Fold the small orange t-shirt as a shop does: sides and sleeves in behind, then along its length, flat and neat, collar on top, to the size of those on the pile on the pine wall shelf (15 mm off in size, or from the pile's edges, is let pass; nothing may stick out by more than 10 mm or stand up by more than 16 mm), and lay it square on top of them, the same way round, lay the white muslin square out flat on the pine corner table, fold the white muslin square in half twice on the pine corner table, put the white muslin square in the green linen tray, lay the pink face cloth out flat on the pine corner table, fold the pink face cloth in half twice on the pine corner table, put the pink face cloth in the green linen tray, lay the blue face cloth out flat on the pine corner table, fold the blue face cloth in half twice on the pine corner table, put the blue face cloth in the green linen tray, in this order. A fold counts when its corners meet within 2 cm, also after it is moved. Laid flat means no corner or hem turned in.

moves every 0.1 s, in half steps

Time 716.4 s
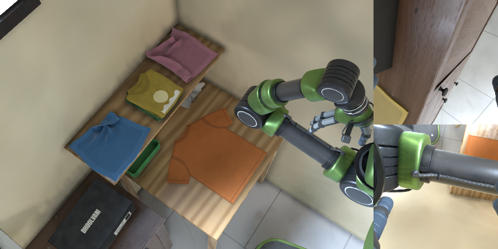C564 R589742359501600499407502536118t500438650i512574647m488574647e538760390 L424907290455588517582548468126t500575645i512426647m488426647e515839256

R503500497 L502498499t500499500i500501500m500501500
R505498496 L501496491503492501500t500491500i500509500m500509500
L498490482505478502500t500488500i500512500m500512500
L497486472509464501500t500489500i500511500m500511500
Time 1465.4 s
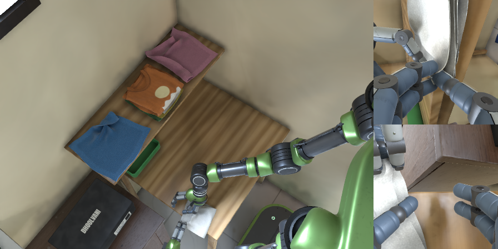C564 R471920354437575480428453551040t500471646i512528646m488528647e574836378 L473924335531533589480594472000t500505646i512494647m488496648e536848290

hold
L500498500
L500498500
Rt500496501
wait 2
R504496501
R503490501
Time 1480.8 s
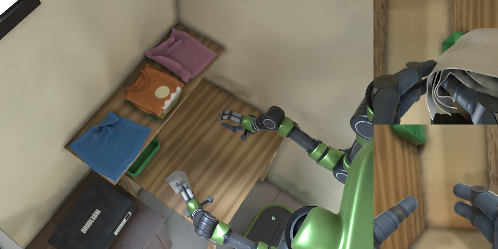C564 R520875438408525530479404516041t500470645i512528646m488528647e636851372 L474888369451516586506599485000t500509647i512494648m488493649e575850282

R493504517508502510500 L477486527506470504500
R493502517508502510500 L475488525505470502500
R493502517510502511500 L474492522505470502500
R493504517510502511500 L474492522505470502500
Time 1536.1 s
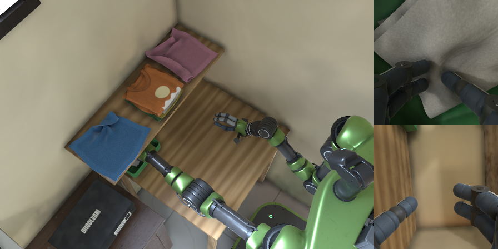C564 R515895447406504535497400502041t500470645i512528646m488528647e625917380 L421922424500600500458500591011t500514646i512486647m488486646e493860350

L505506490t500494500i500505500m500504501
L505506490t500494499i500505500m500504500
L507506489t500494499i500505500m500505500
Lt500494499i500505500m500504500
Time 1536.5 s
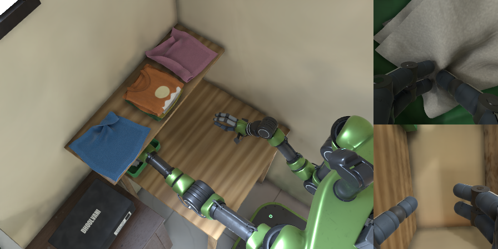C564 R515895447406504535497400502041t500470645i512528646m488528647e625917380 L422922423500600500458500591001t500508646i512491646m488490646e494863349

L507506489t500495500i500505500m500504501
Lt500495500i500505500m500504501
Lt500495500i500505500m500504500
Lt500499499i500506500m500505500
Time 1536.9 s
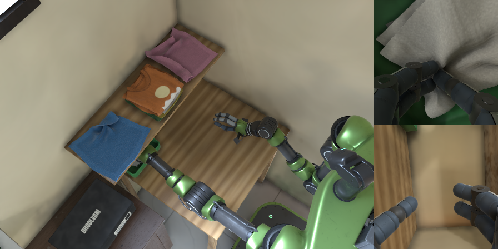C564 R515895447406504535497400502041t500470645i512528646m488528647e625917380 L422921422500600501458499591000t500506647i512494647m488494647e494865349

L504508494m500506500
Lt500485493i500510495m500510496
Lt500474485i500518489m500517490
Lt500466477i500524484m500523485
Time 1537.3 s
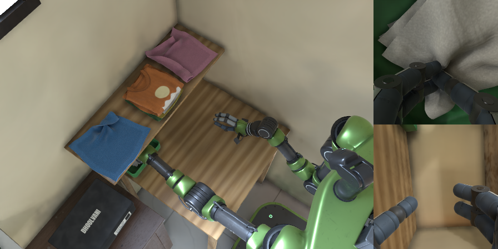C564 R515895447406504535497400502041t500470645i512528646m488528647e625917380 L422922422500600501458500591000t500504646i512498647m488498646e495865348

hold
Lt500470479i500522486
hold
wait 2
L502498495502500506500
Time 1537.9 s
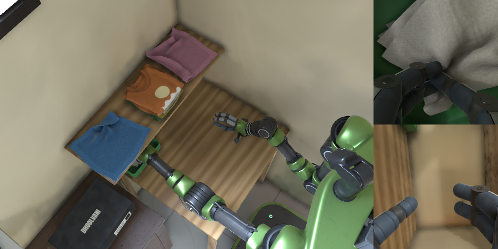C564 R515895447406504535497400502041t500470645i512528646m488528647e625917380 L422922422500600501458500591000t500502645i512499646m488499645e495865348

L502490495506500511500
L505484496510502516500
L505480496512502517500
L505478496513502519500t500474481
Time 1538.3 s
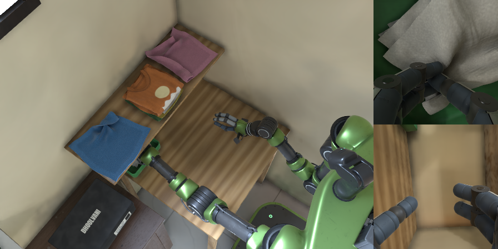C564 R515895447406504535497400502041t500470645i512528646m488528647e625917380 L422920422493600505459493591000t500498643i512500645m488500644e498873346

L503476497513502519500i500520488m500519488
L504476499513502519500t500479484m500517490
L504474499515502520500
L505472496516502522500i500517490
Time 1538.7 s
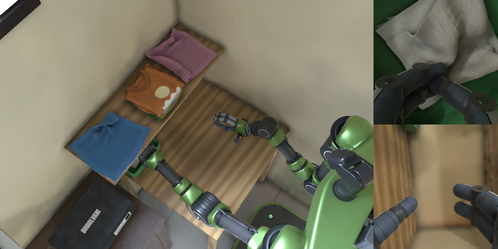C564 R515895447406504535497400502041t500470645i512528646m488528647e625917380 L422917422483598512461483590000t500495641i512503643m488502643e502880342

L506472494517502524500
L506470494517502526500
L506470494518502528500
L506470494519502530500
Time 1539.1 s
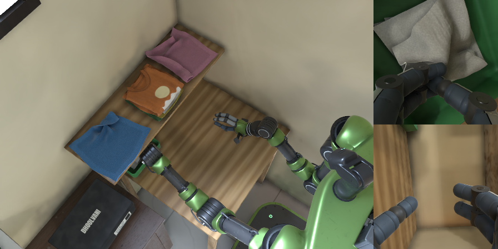C564 R515895447406504535497400502041t500470645i512528646m488528647e625917380 L423912422470593521465469589000t500495641i512503643m488503643e507888338

L506470494519502530500
L506468494519504530500
L506468494519504530500
L508468491518504528500
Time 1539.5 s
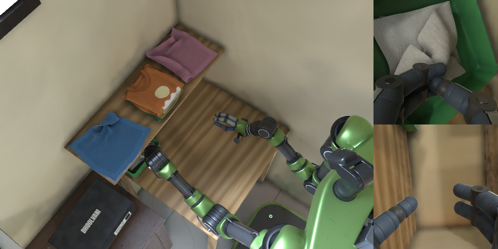C564 R515895447406504535497400502041t500470645i512528646m488528647e625917380 L423907421457585530473456585000t500495641i512503643m488503643e513895334

L508468491517502526500
L507468489515502525500
L509470489514502523500
L509470489514502523500
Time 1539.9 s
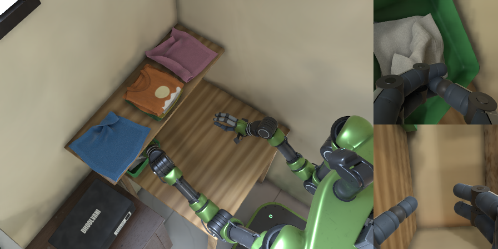C564 R515895447406504535497400502041t500470645i512528646m488528647e625917380 L424902420446575538481445582000t500495641i512504643m488503643e517899329

L509468489514502523500
L509470489514502523500t500509505i500493504m500493504
L508470491513502521500t500510505
L506478494510502516500t500510504
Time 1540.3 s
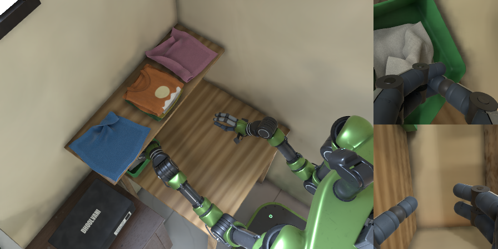C564 R515895447406504535497400502041t500470645i512528646m488528647e625917380 L425898419438565544489438577000t500498643i512501645m488501645e521903326

Li500495502m500495502
Li500494502m500494502
L501496497t500508502
Lt500507502i500494502m500494502
hold
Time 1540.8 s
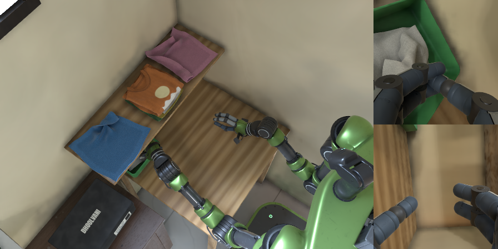C564 R515895447406504535497400502041t500470645i512528646m488528647e625917380 L425896418436562546492435576000t500499642i512502644m488501644e522904325

hold
Lt500506502
Lt500507502i500493503m500493503
hold
Lt500507502
Lt500507502i500492503m500492503
L499504498496502499500t500513503i500486504m500487504
L497510497489508498500t500526504i500474505m500474505
L492516496484510495500t500533504i500468505m500464505
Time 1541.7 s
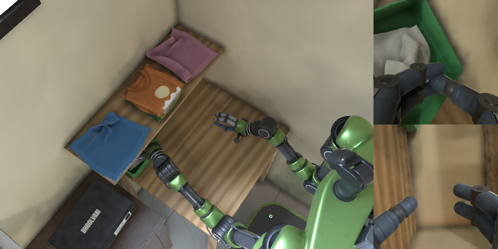C564 R515895447406504535497400502041t500470645i512528646m488528647e625917380 L425897418437563545492437577000t500501640i512500643m488500644e522903325

L492520496481512494500t500538504i500462505
L490520497478514493500t500521500m500478500
L490520497478514493500i500488499m500490499
L490520495478514493500t500502500i500497499m500496499
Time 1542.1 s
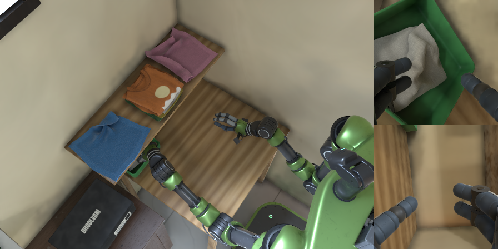C564 R515895447406504535497400502041t500470645i512528646m488528647e625917380 L423900418442570542496446584055t500537644i512464648m488465648e518901327

L492520494478514493500t500499501m500500499
L492520496478514493500i500501499
L492520496478514491500i500501499m500502499
L493520498480514490500t500499500
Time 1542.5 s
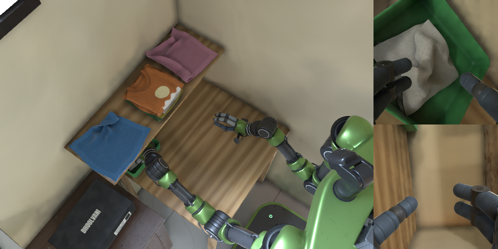C564 R515895447406504535497400502041t500470645i512528646m488528647e625917380 L422904417449578537501458591054t500536645i512465647m488465647e514898329

L493520498479512488500t500499500i500501500
L496520499480512486500
L496520499479512482500t500499500i500501500
L496520499479512482500t500498501i500501500m500501500
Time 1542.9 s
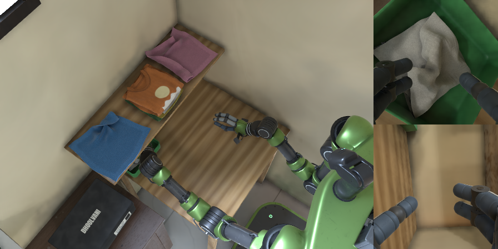C564 R515895447406504535497400502041t500470645i512528646m488528647e625917380 L421908417458585531504468595052t500536645i512466647m488466647e509893332

L496520499479512482500
L497522499479510482500t500499500
L498520501481510481500
L498520501482508483500
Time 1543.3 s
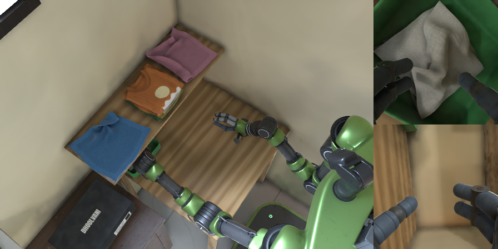C564 R515895447406504535497400502041t500470645i512528646m488528647e625917380 L421912417468592523507478597050t500534645i512466647m488467647e504887335

L498518501483506482500
L498518501486504484500
L499516498488504483500
L499516498489504485500
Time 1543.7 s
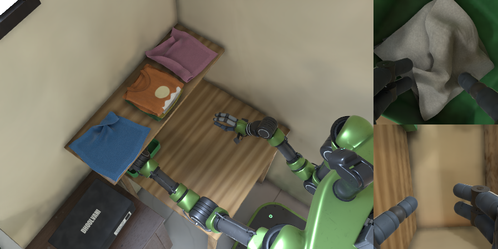C564 R515895447406504535497400502041t500470645i512528646m488528647e625917380 L420915417477596516508485599050t500534645i512466647m488467647e499881338

L501516497489504485500
L500516500489502485500
L500516500489502485500
L502516499489502485500
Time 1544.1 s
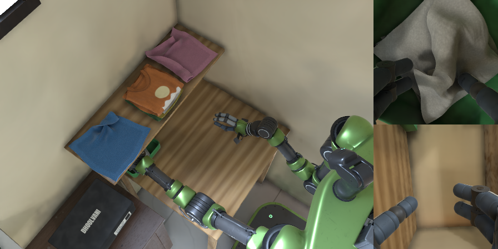C564 R515895447406504535497400502041t500470645i512528646m488528647e625917380 L420918417486598510509491599050t500534645i512466647m488467647e495875341

L502516499489502485500
L502510499492502488500
hold
L503502497
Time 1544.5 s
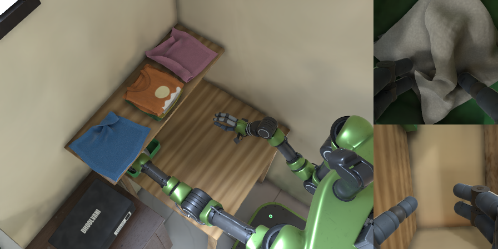C564 R515895447406504535497400502041t500470645i512528646m488528647e625917380 L420920417492599506509495599050t500534645i512466647m488467647e492868343

hold
hold
hold
hold
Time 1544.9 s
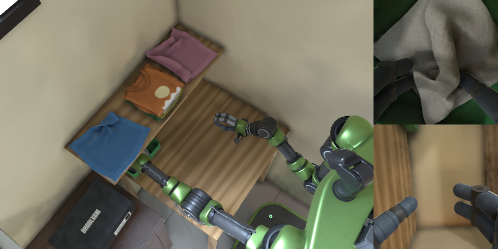C564 R515895447406504535497400502041t500470645i512528646m488528647e625917380 L420920417492600506509495599050t500534645i512466647m488467647e492868343

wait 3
Lt500497500i500504500m500504500
L501500497t500495500i500506500m500505500
Lm500505500
L501500496t500495500i500506500m500505500
L501500496t500495500i500506500m500505500
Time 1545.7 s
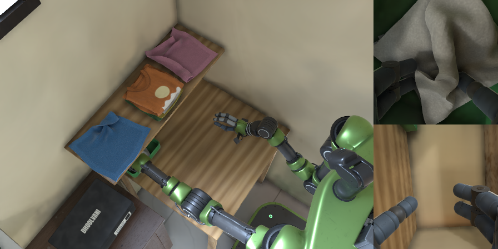C564 R515895447406504535497400502041t500470645i512528646m488528647e625917380 L420921417492600506509495599041t500530645i512472647m488471647e492868343

L502500495t500495500i500506500m500505500
L502500495t500495500i500506500m500505500
L502500495t500495500i500506500m500505500
Lt500495500i500506500m500505500
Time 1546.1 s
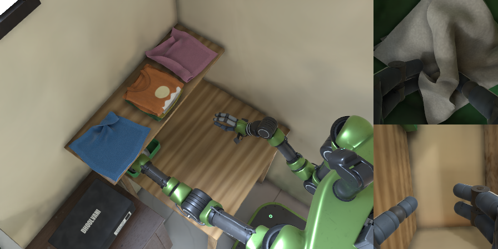C564 R515895447406504535497400502041t500470645i512528646m488528647e625917380 L420921417492600506509495599029t500524645i512479647m488477647e492868343

L501502497t500495500i500506500m500505500
L501502497t500495500i500506500m500505500
L501502496t500495500i500506500m500505500
Lt500495500i500506499m500505500
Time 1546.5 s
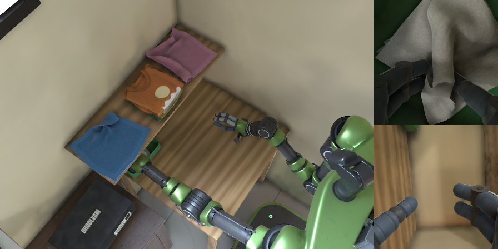C564 R515895447406504535497400502041t500470645i512528646m488528647e625917380 L420921416492600506509495599017t500518645i512485647m488482647e492868343

L502500495t500495500i500506499m500505500
Lt500495500i500506500m500505500
L503500497t500495500i500505500m500505500
L503500497t500495500i500505500m500505500
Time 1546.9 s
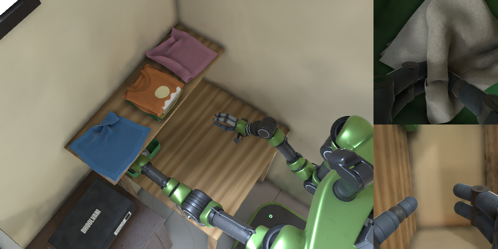C564 R515895447406504535497400502041t500470645i512528646m488528647e625917380 L420921416492600506509495599006t500513646i512491647m488487646e492869342

L501500496t500495500i500506500m500505500
Lt500495500m500505500
Lt500494500i500506500m500505500
L501500497t500498499i500506499m500505500
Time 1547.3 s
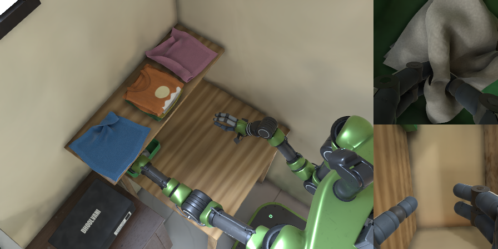C564 R515895447406504535497400502041t500470645i512528646m488528647e625917380 L420921415492600506509495599000t500510647i512494648m488491647e492869342

Lm500506500
hold
Lm500506500
Lt500491497i500508497m500505498
Lt500479490i500517492m500514493
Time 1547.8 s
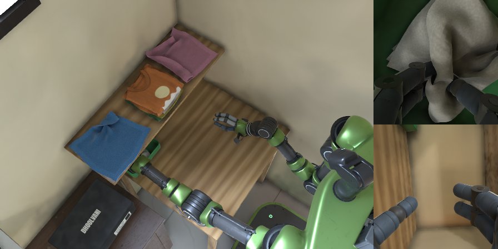C564 R515895447406504535497400502041t500470645i512528646m488528647e625917380 L420921415492600506509495599000t500512647i512497648m488496647e492869342

Lt500469481i500525485m500522486
Lt500467478i500527483m500524485
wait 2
Lt500469480
L504498499501500502500
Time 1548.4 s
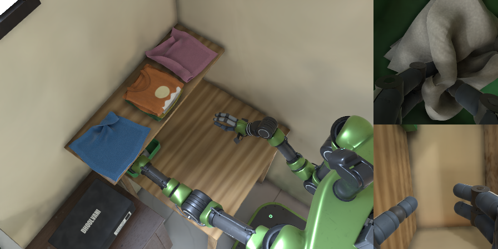C564 R515895447406504535497400502041t500470645i512528646m488528647e625917380 L420921415492599506509495599000t500509645i512498647m488498646e492869342

L504492499504500507500
L506482500509502514500
L506476500513502519500
L507468502516502522500
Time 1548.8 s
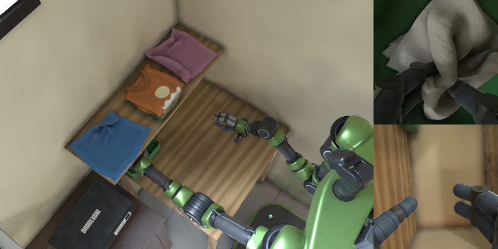C564 R515895447406504535497400502041t500470645i512528646m488528647e625917380 L420920416487599510510492599000t500509645i512498647m488498646e495874340

L508468499517502524500m500522487
L508468499517504524500
L508468499515506526500
L508468499516506528500
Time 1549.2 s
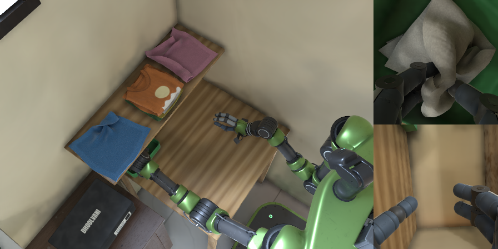C564 R515895447406504535497400502041t500470645i512528646m488528647e625917380 L421915416474595519513485598000t500509645i512499647m488498646e500883337

L509468497515508531500
L509468495515508531500
L509468495515510531500
L509468495517510532500
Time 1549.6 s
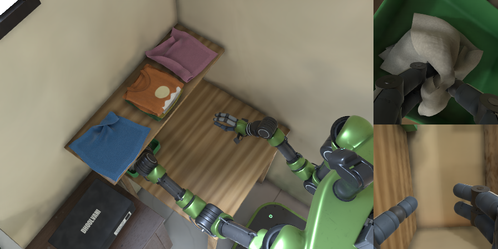C564 R515895447406504535497400502041t500470645i512528646m488528647e625917380 L422910416460588527521480596000t500509645i512499647m488498646e506890333

L509468497517510532500
L509470497515508531500
L508478497510506522500
L506486498506504513500
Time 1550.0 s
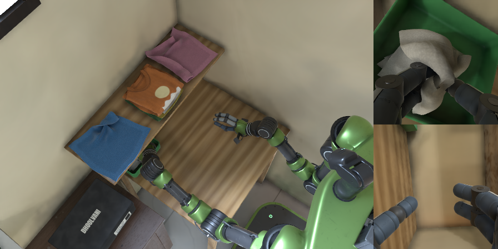C564 R515895447406504535497400502041t500470645i512528646m488528647e625917380 L423905416448578536529476593000t500508645i512499646m488498646e511896329

hold
hold
Li500525485
hold
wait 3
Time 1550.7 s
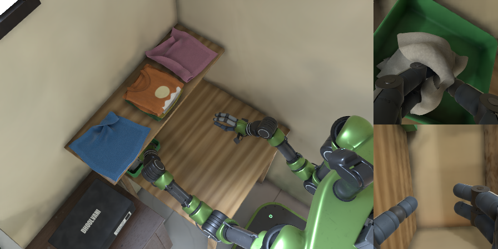C564 R515895447406504535497400502041t500470645i512528646m488528647e625917380 L423905416447576538530475592000t500508645i512499646m488498646e511896329

L504486499501502508500
L508472497501506516500
L509460497503510522500
L511454496504510524500
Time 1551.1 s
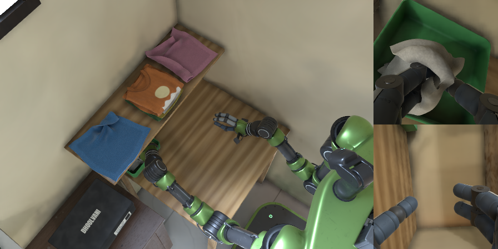C564 R515895447406504535497400502041t500470645i512528646m488528647e625917380 L424901416442571540535477591000t500508645i512499646m488498646e512897328

L511454496505510526500
L511454496503510527500
L515456495502512525500
L518456492500512525500
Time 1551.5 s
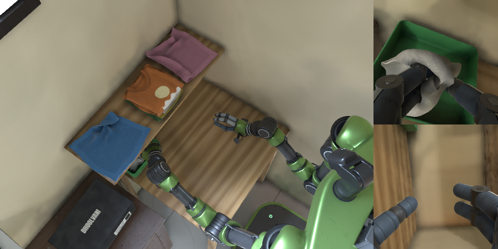C564 R515895447406504535497400502041t500470645i512528646m488528647e625917380 L425894415436562545543481588000t500508645i512499646m488498646e515899327

L525462487498514524500
L532468483493514523500
L539472478491516524500
L544474474489516523500
